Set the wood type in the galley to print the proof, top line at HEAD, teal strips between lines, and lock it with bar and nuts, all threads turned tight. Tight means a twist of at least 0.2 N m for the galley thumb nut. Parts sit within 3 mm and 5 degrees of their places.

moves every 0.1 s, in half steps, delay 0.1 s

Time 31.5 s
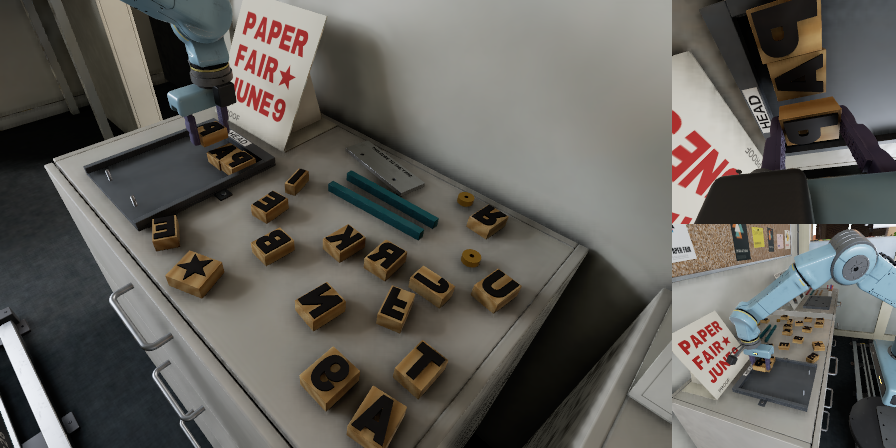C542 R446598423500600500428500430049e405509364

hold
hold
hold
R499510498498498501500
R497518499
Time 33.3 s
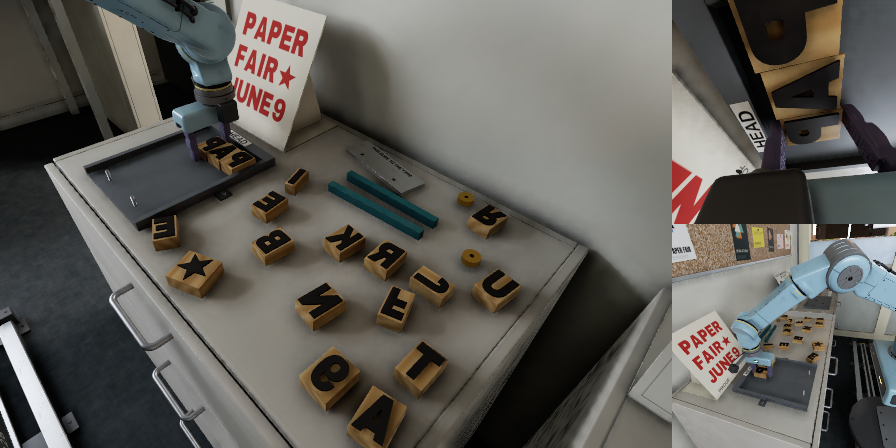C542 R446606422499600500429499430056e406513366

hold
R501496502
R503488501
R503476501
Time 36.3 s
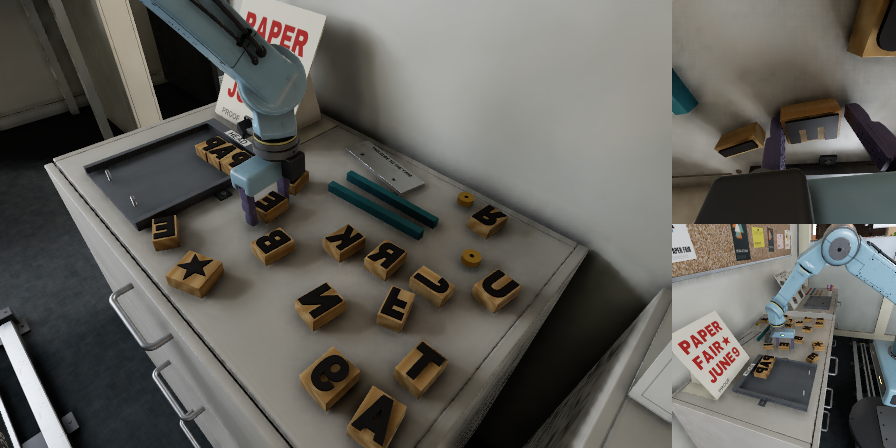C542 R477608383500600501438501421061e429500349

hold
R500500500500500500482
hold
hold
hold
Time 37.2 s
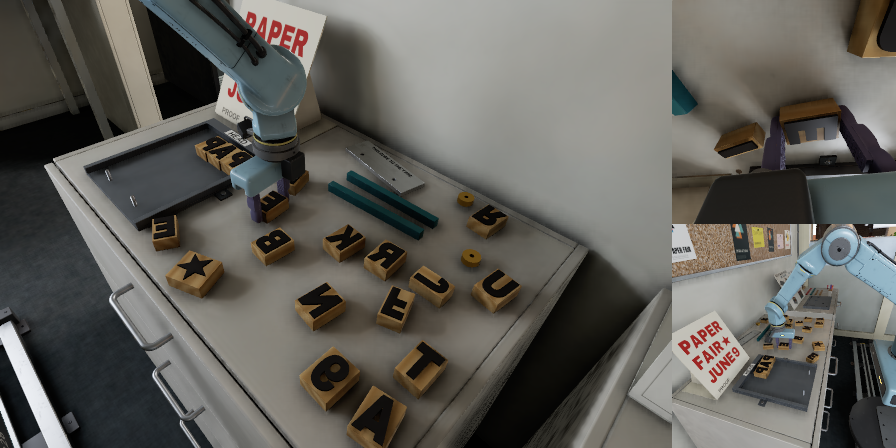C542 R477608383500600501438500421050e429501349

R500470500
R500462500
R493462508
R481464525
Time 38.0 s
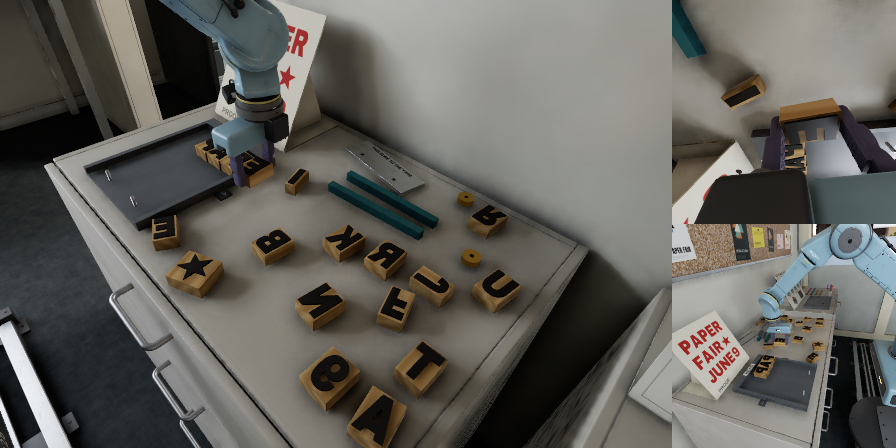C542 R471596390499600500437500422049e420496350

R422498597500508500500
R424504596500508500500
R425512593500508500500
R431518584500506500500
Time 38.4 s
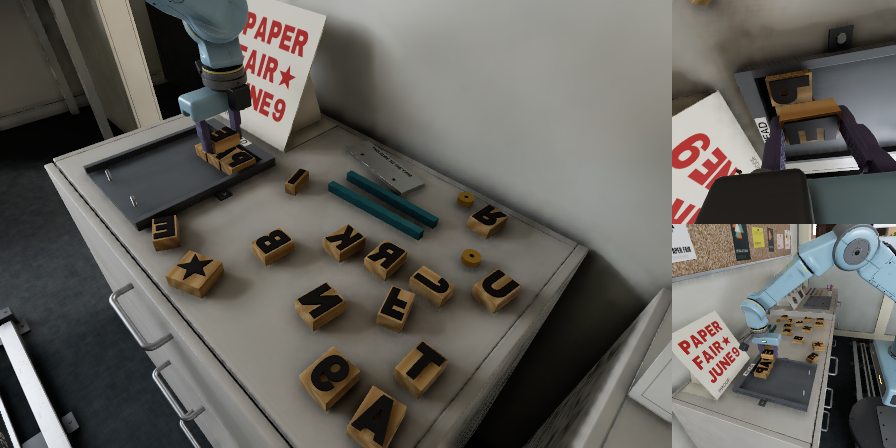C542 R452595413499600500432499427049e408502359

R446520568502504499500
R464516546
R482510522
R493504508
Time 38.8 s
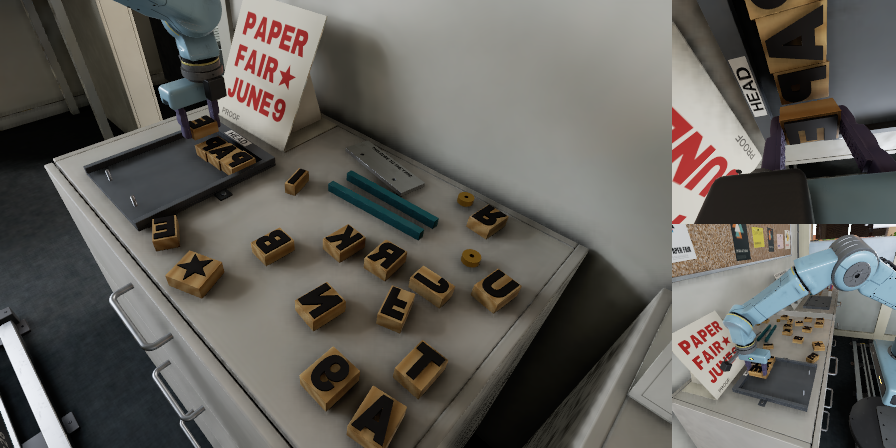C542 R441598427500600500429500429049e402512366

hold
hold
hold
hold
R500508500498502501500
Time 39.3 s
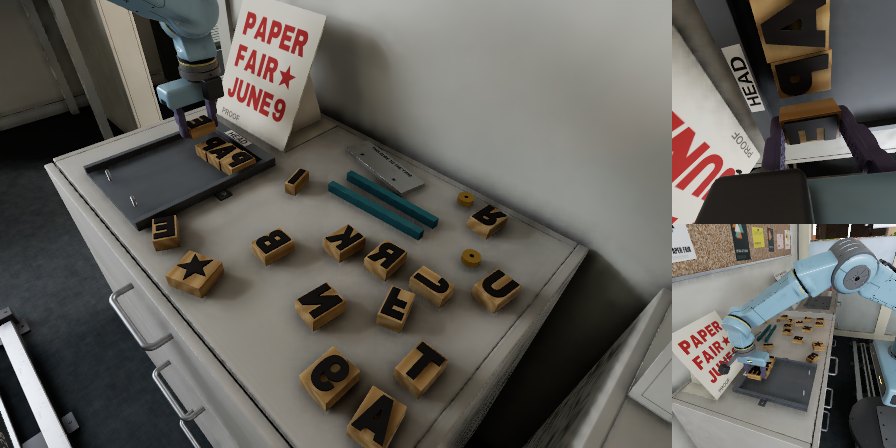C542 R439599429500600500430500429049e401512367

R500516500
R500522500
R500522500
R502522499
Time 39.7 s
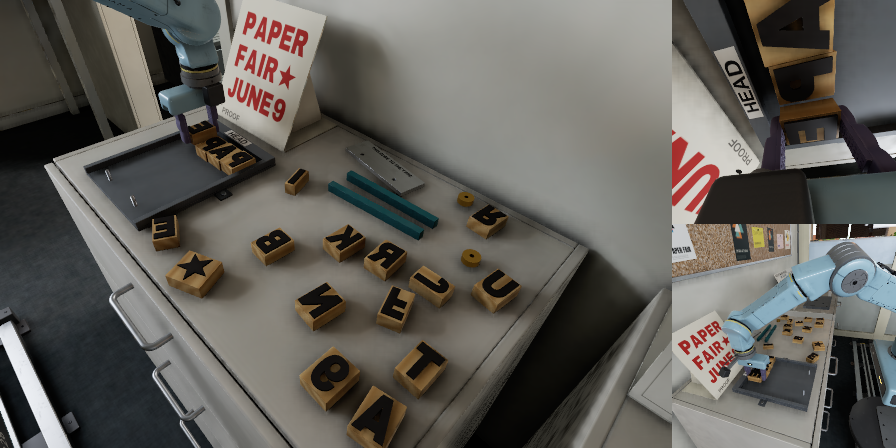C542 R439602429499600499429499430049e402514367

R505522496
R503514496
R501506497
hold
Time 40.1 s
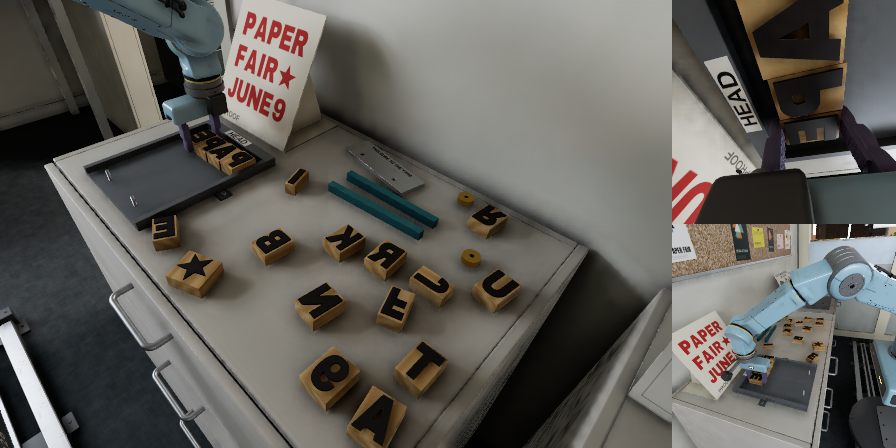C542 R440606429499600499429499430049e402516368

hold
hold
R500500500500500500510
R500500500500500500505
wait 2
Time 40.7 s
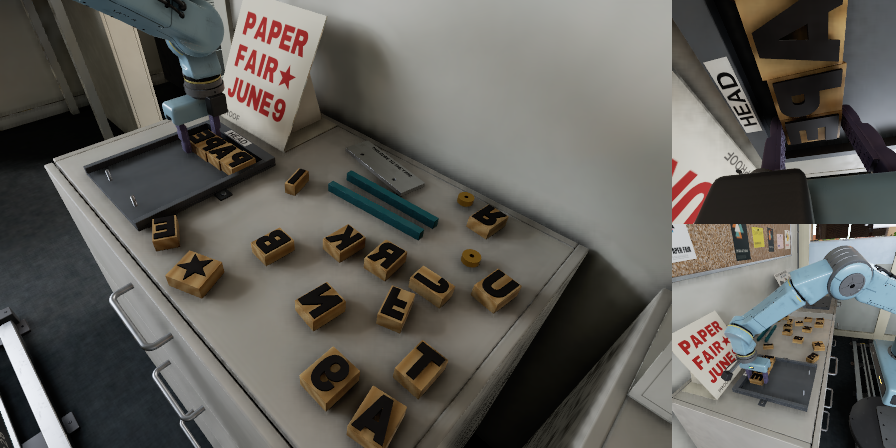C542 R440606428499600499429499430055e402516368

R501498502
R504494503
R503484501
R500470500
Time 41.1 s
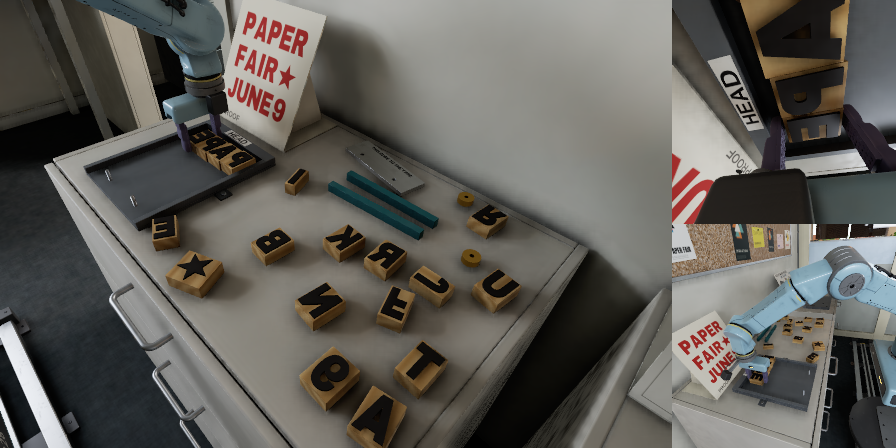C542 R440606429499600499429499430055e403516368

R509466491
R526468476
R553474453
R578476432500498500500
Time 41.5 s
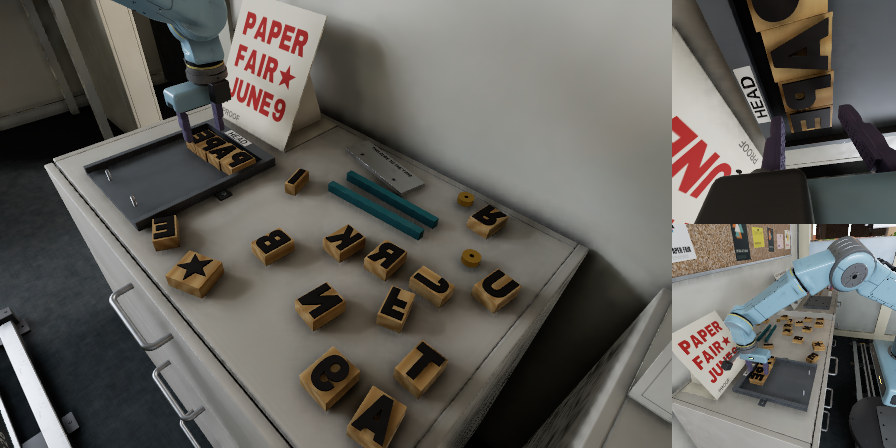C542 R443599426499600499429499430055e403512366

R592480419500496500506
R596482413
R599486411500498500500
R599492411500498500500
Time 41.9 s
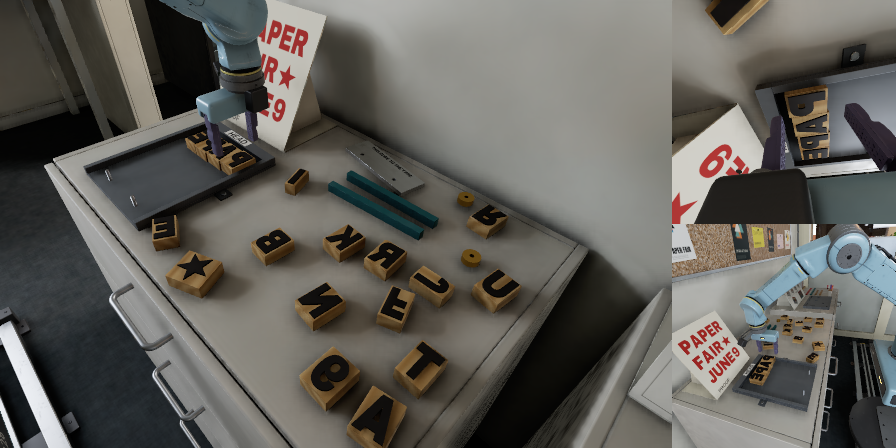C542 R464594407499600500430499428061e414503358

R601496410500498500500
R601498410500498500500
R598502412
R598504412499498498500
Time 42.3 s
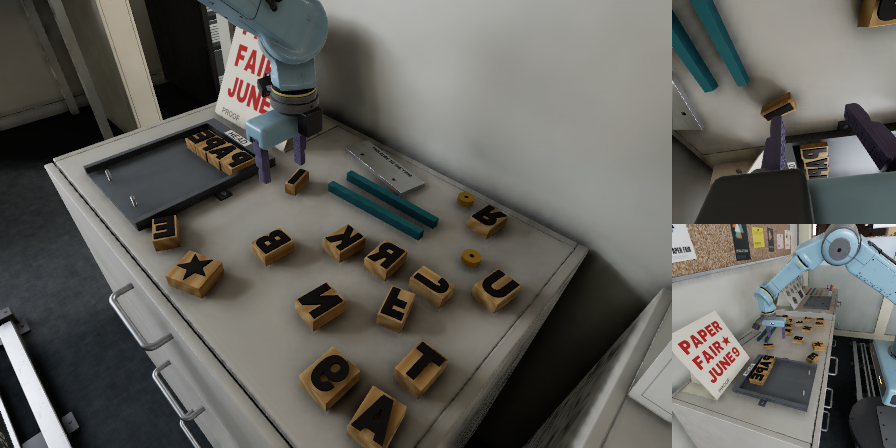C542 R484593390499600500431500427061e428500349

R597508414499496498500
R598514413500496500500
R597518414
R591522417500498500500
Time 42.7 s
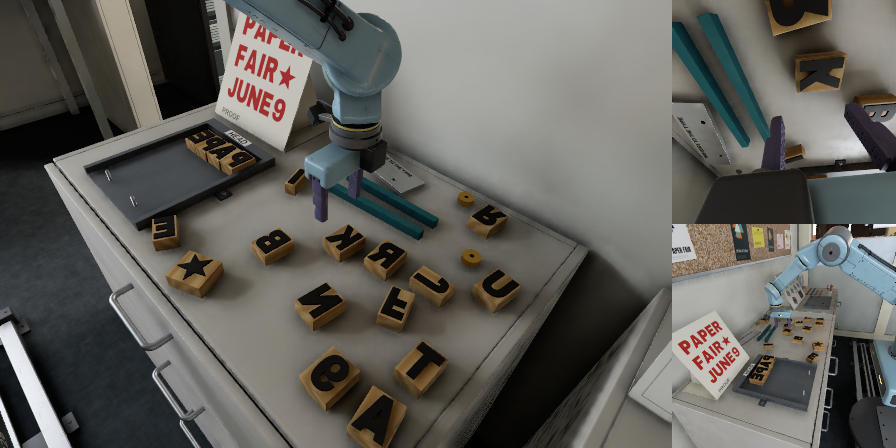C542 R508596369500600500433500425061e443502340

R571522435
R548520457
R525514477
R511506490
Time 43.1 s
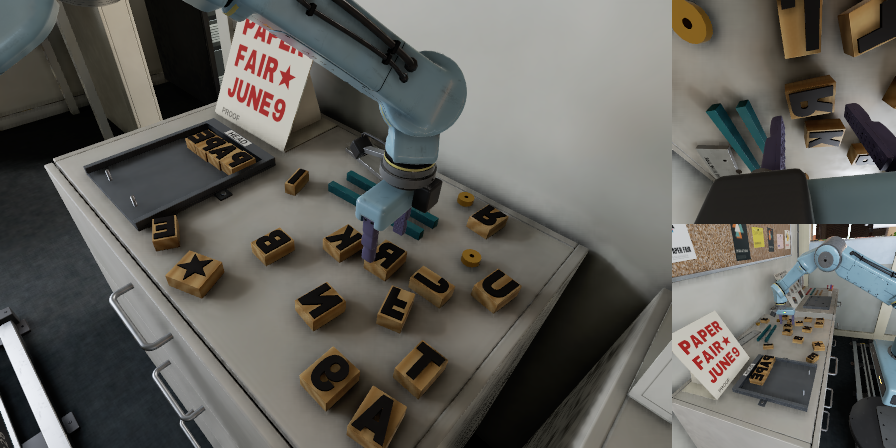C542 R522600356500600500434500425061e455509333

hold
hold
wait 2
R497506499
R494514496500498500500
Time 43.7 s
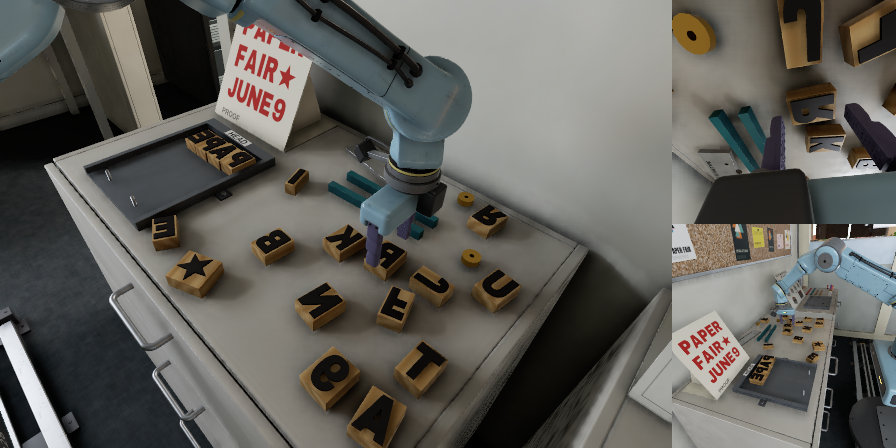C542 R523601356500600500434500425061e456509332

R494526496
R498532496
R499526498
R496516497
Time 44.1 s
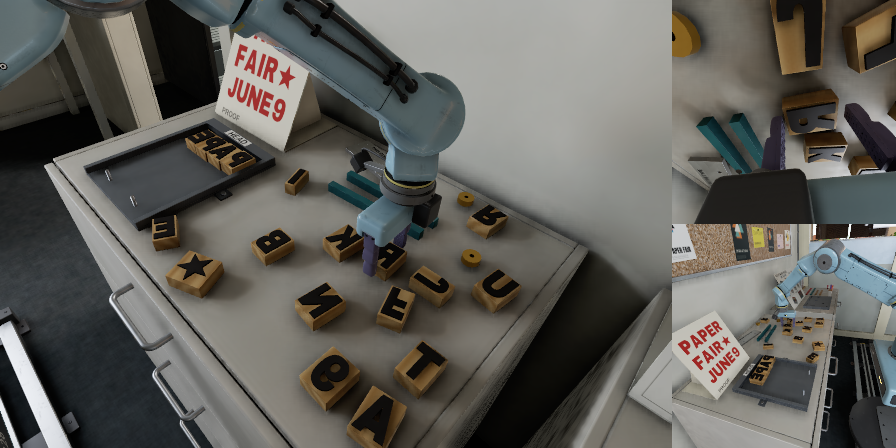C542 R522605355500600500435500424061e457511333

hold
hold
hold
R500500500500500500482
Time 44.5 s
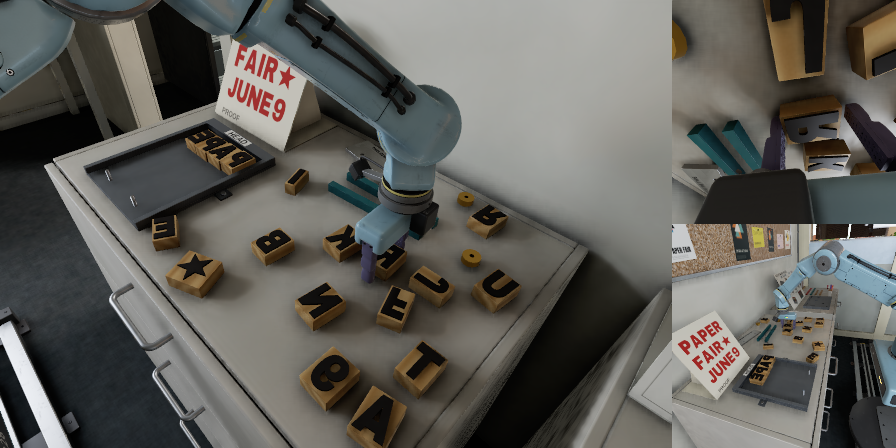C542 R522608355500600500435500424061e457512333

hold
hold
hold
hold
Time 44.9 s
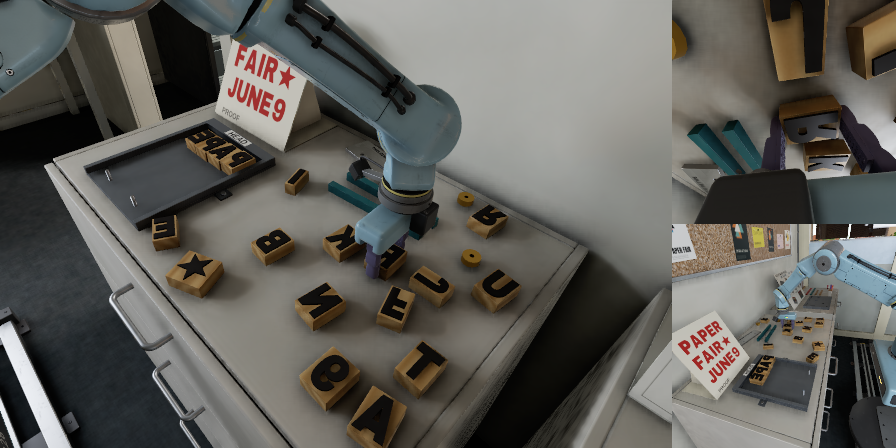C542 R522608355500600500435500424050e457512333

hold
R500494500500500500490
R500482500
R500470500
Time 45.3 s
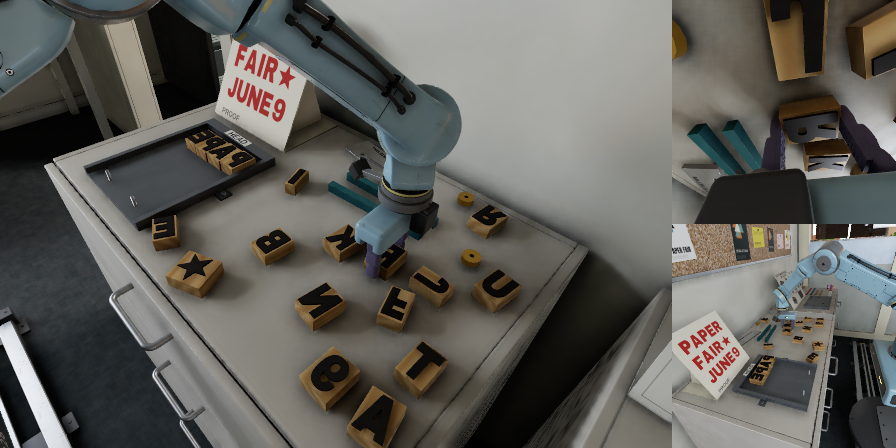C542 R522607355500600500435500424050e457511333

R500462500
R491462509
R476466525
R453474545500502500500
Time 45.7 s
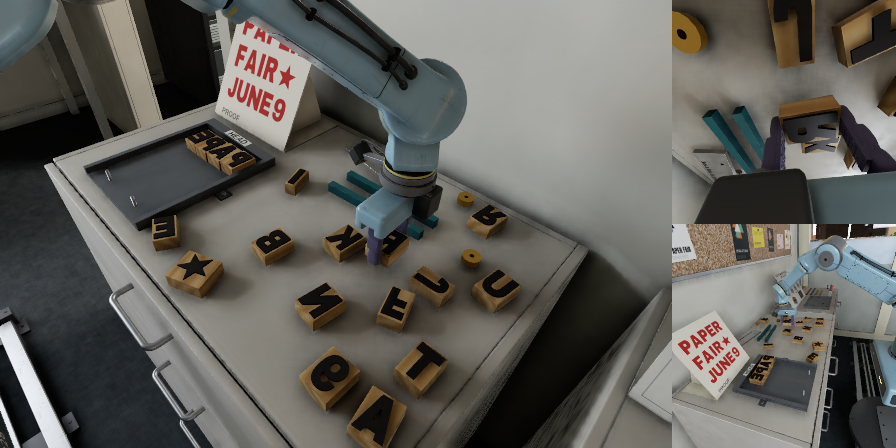C542 R521600355500600500435500424049e455507332

R429480565
R411480582500502500500
R408484586500502500500
R408488586500502500500
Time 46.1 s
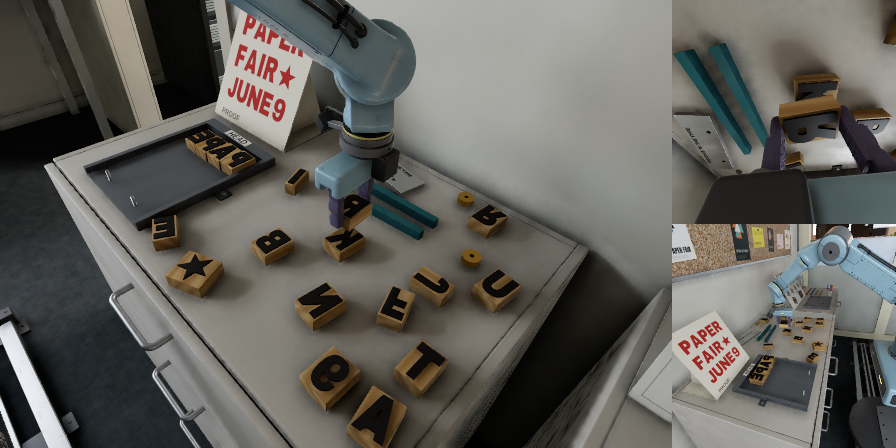C542 R506595369500600500434500425049e443501339

R408490586500502500500
R406492587500502500500
R404496587501504502500
R404500587
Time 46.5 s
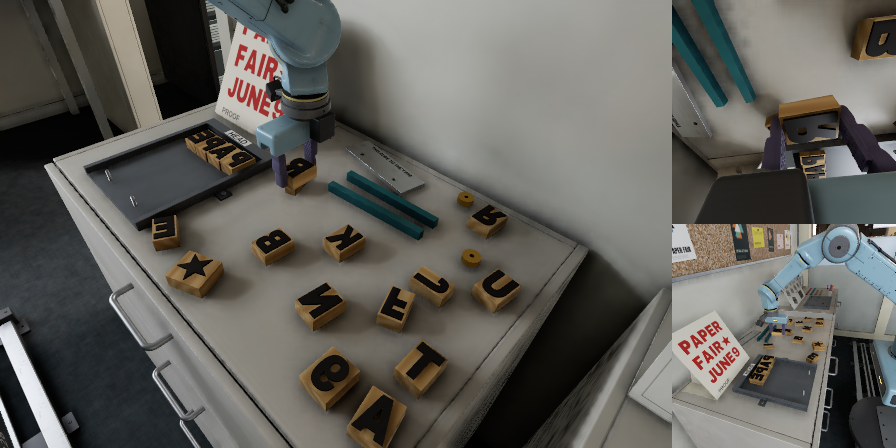C542 R486592387500600500432500426049e429499348

R404502587498502501500
R407504588
R407508588500502500500
R408512586
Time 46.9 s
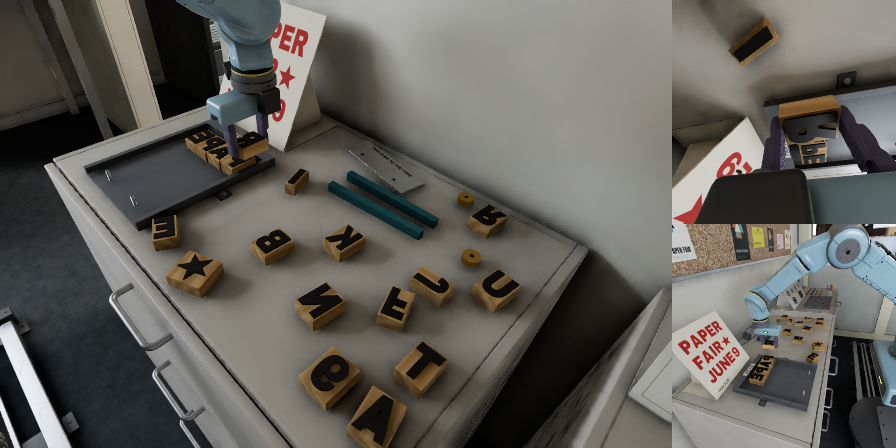C542 R465593407499600499431499428049e415502356

R404514587503502501500
R407516584
R414518581500502500500
R432518566
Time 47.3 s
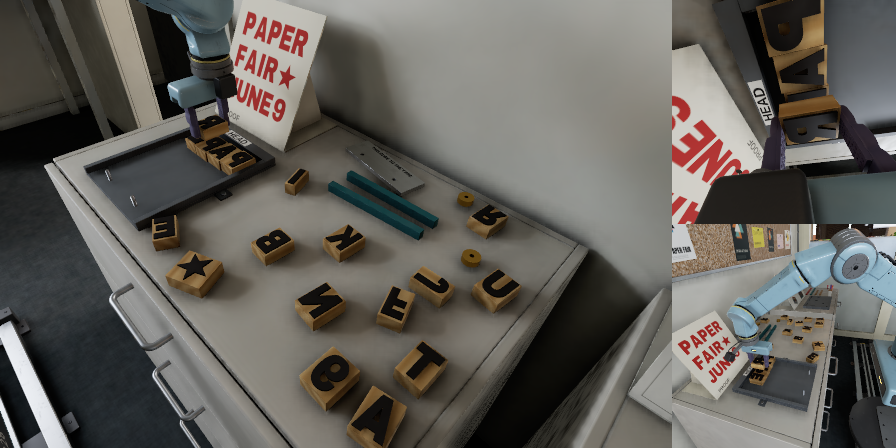C542 R444596425499600500430499429049e404509364

R453516545500502500500
R476510520
R491504509
R499500503
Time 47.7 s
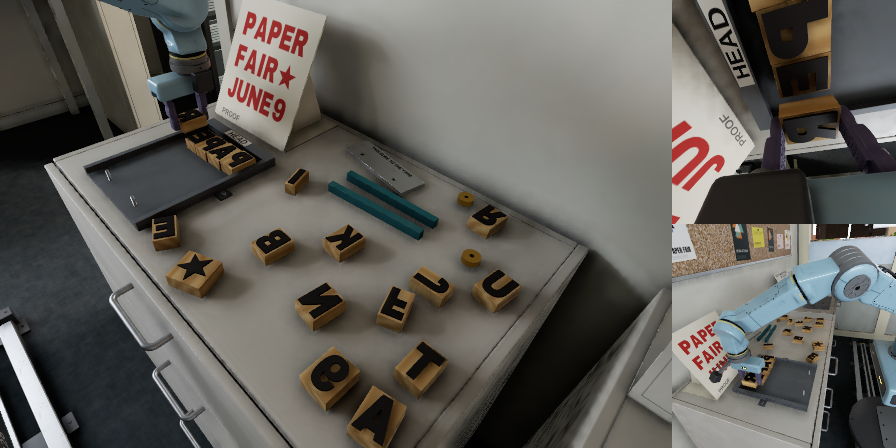C542 R433599435499600500429499430049e399517369

hold
hold
hold
R500506500
R500512500
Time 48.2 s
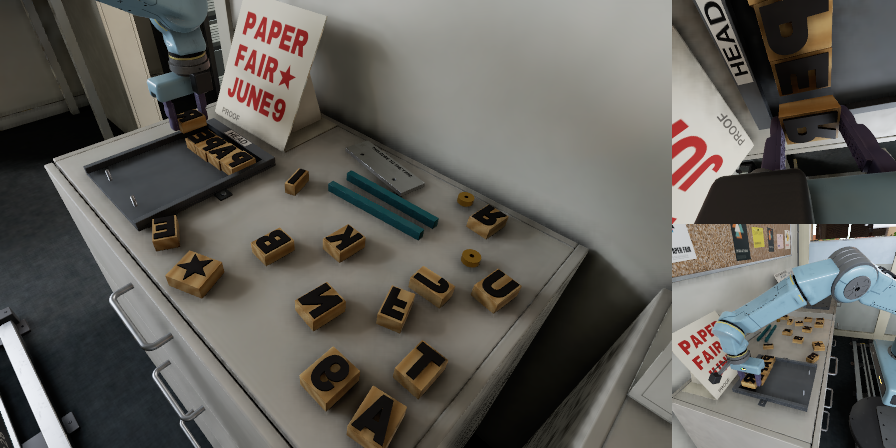C542 R433599436499600500429499430049e399517369

R500514500
R500514500
R503510496
R506504493
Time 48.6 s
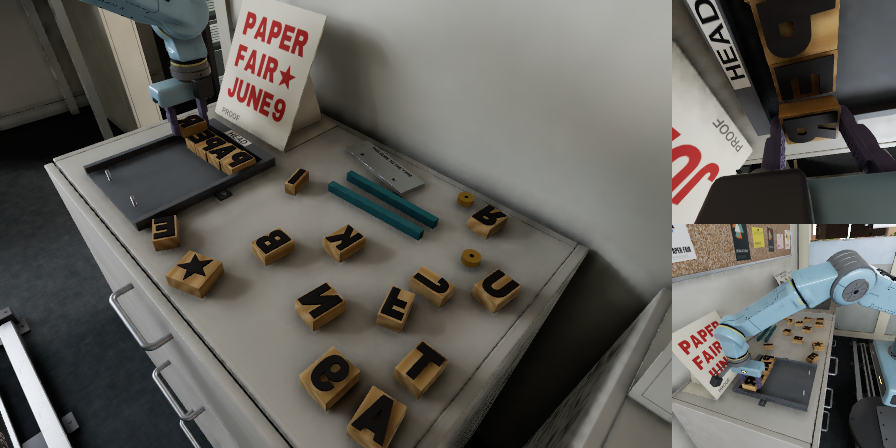C542 R433602436499600500429499430049e399518370

R505502496
R502504499
R502512499
R500516500
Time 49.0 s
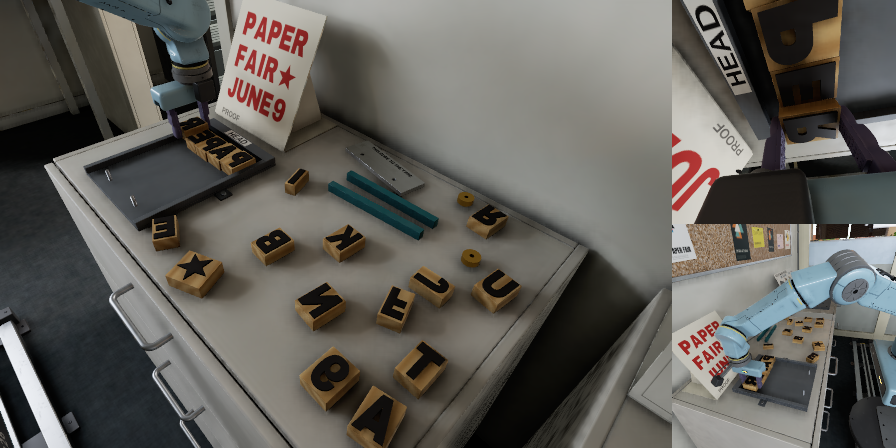C542 R434603435499600500429499430049e399518370

R500518500
R500512500
R500506500
hold
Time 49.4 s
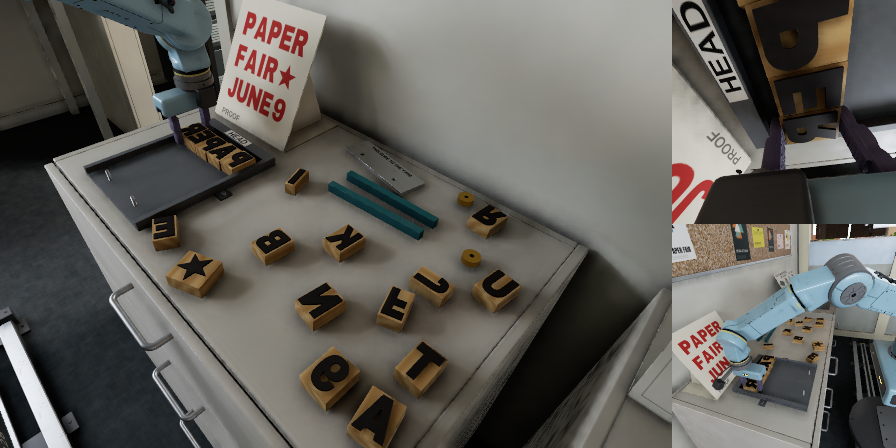C542 R434606435499600500429499430049e399520370

hold
R500500500500500500510
R500500500500500500505
hold
hold
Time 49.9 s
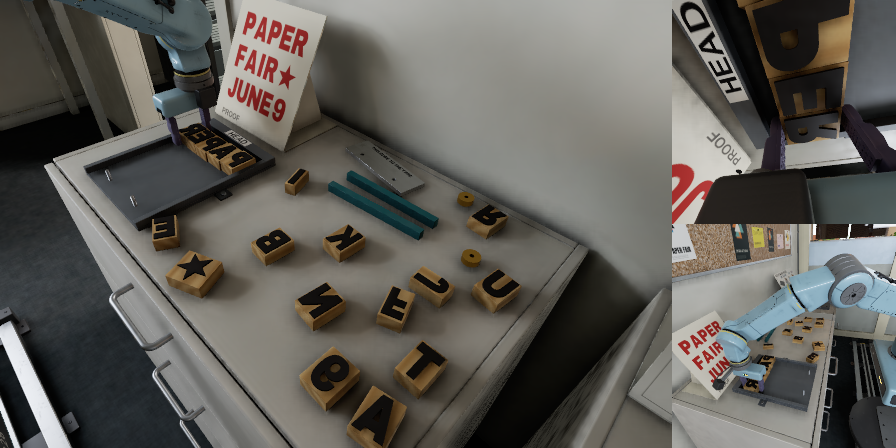C542 R434606435499600500429499430055e399520370

R500498500
R501494502
R502484504
R503472501
R510466493
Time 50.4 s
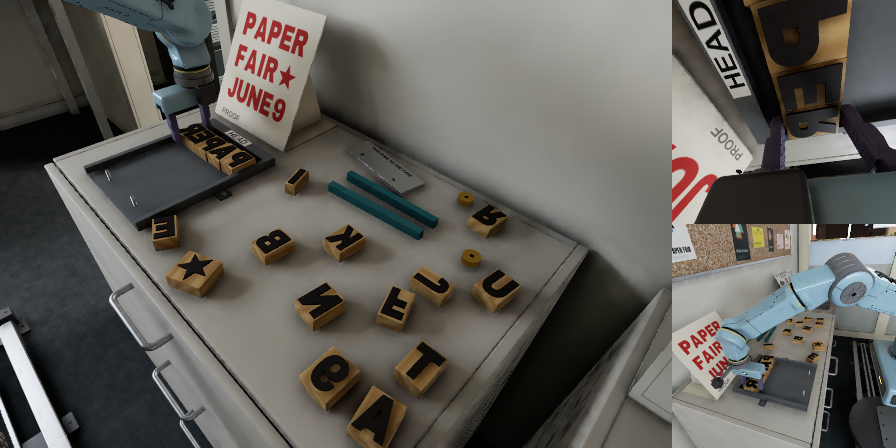C542 R434604435499600500429499430055e399520370

R525470484
R552476471500498500500
R580476453
R599480442500498500468
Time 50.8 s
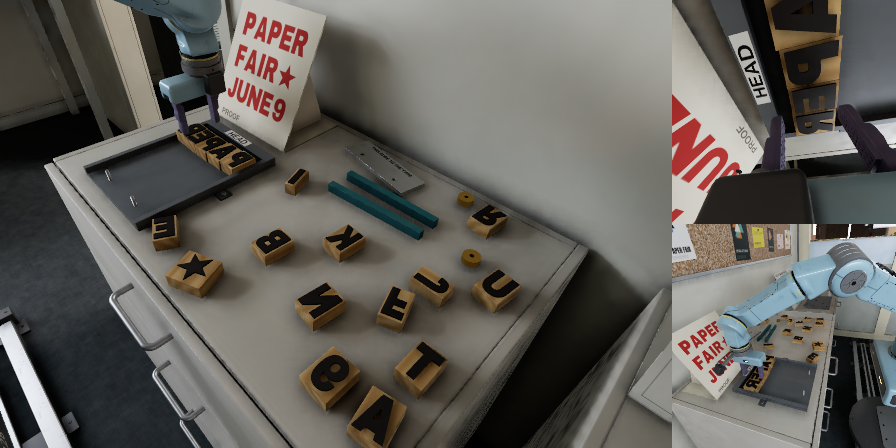C542 R442597431499600500430500429055e402515367

R604482440500496500500
R604488440
R608490438500498500500
R607496436500498500500
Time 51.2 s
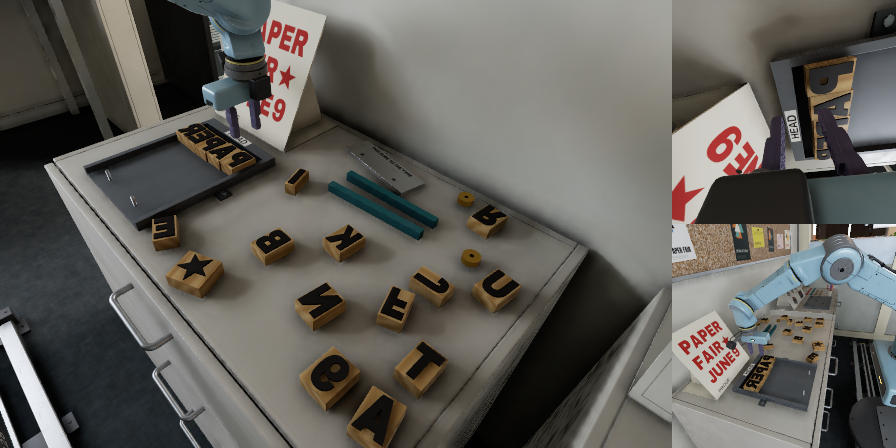C542 R462594419499600500431500428035e415510362

R607498436500496500500
R606502439
R606506439499498498500
R607510436499498498500
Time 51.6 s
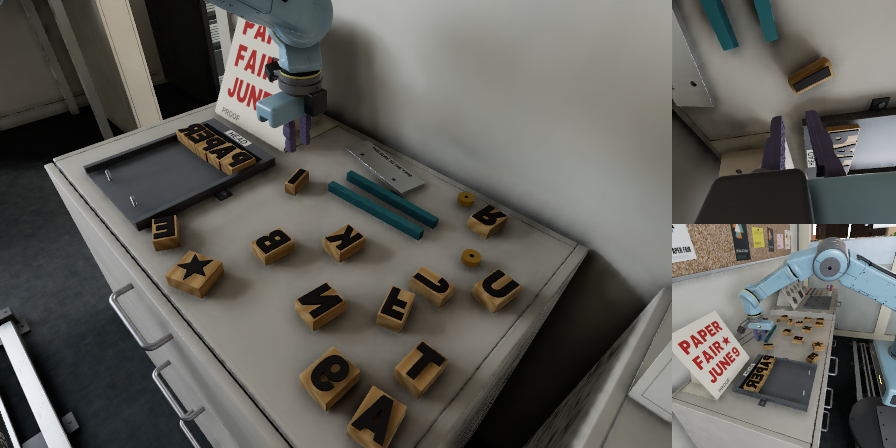C542 R485593406499600500433500426023e430510355

R604514440500496500500
R602520440
R595522444500498500500
R574518456502498499500
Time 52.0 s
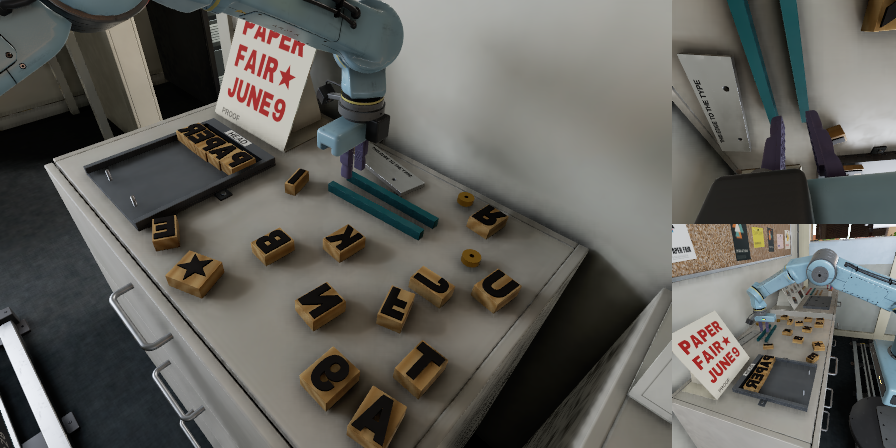C542 R511597391500600500434500425023e446518349

R550516470
R524510486
R509504496
R504502498
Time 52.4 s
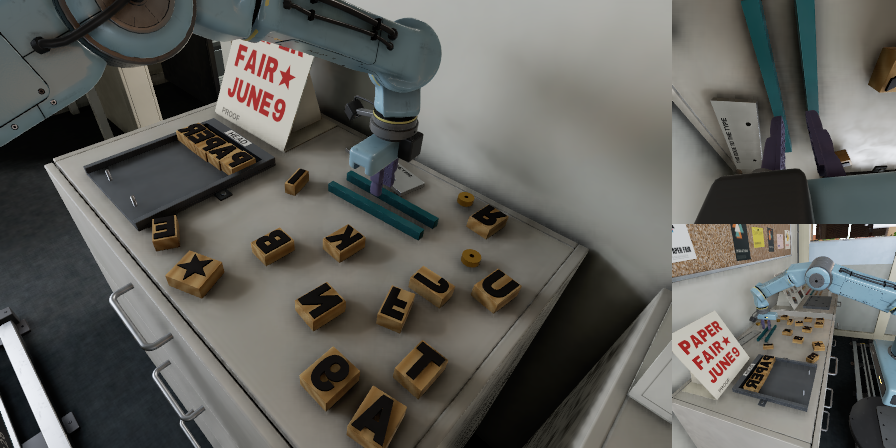C542 R520600385500600501435500424023e454524344

hold
R500500500
hold
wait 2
R491502491
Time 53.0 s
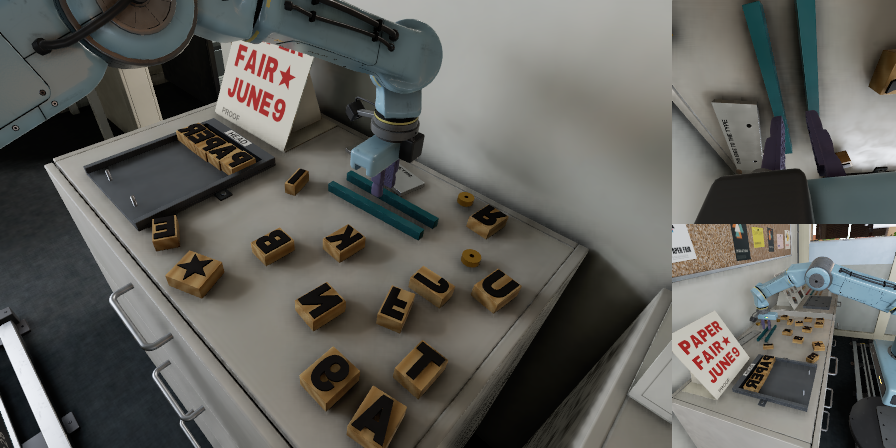C542 R521600385500600501435501424023e454524344

R484504481
R481502478
R482504480498500501500
R488506488
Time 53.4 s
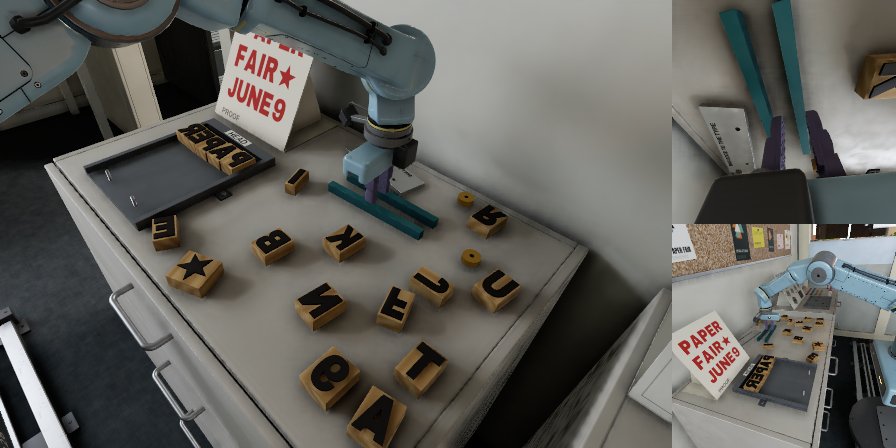C542 R518601382500600501435501424023e452519344

R496512495
R499524498
R500534500
R497528499
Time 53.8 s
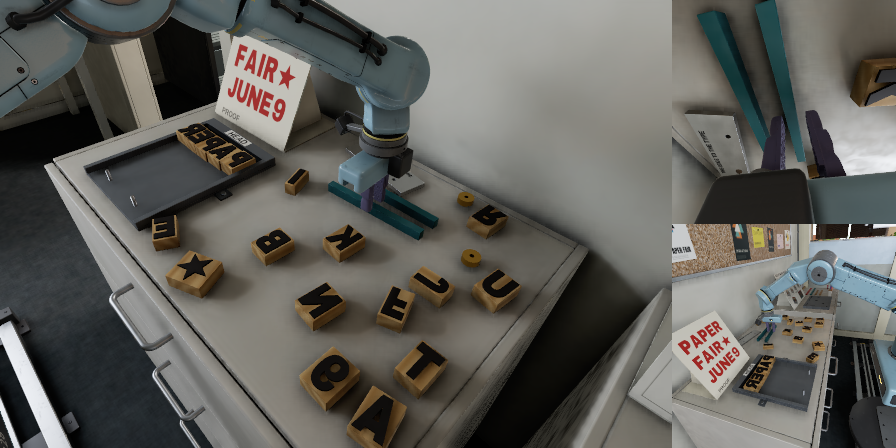C542 R516605380500600500435500424023e452519344

R496516497
hold
hold
hold
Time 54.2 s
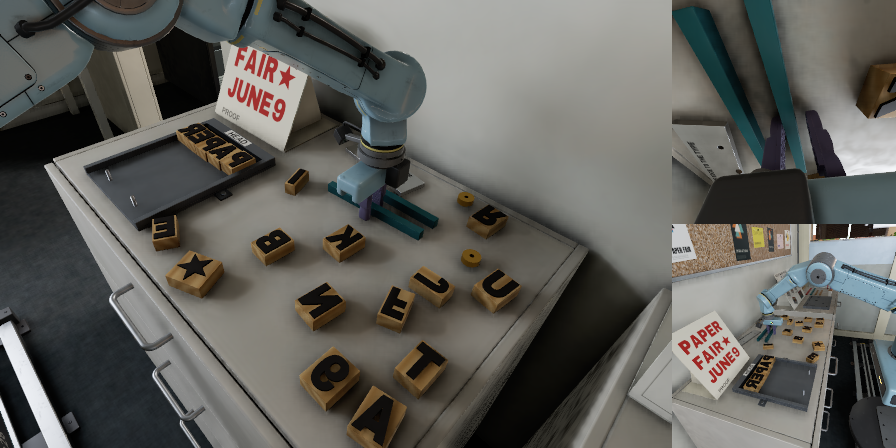C542 R516608380500600500435500424023e452520344

R500500500500500500485
hold
hold
hold
hold
